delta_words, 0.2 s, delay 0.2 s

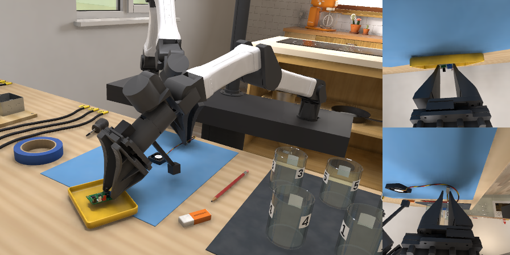R 13 383 877, 42 74 -53, 77 1 63, 12. L -131 380 592, -60 61 -52, 66 0 -75, 29. Camera 404, 3 37 93, 100 -7 0

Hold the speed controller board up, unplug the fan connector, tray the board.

R right 0 open 13 L down 6 tipaway 0 close 10
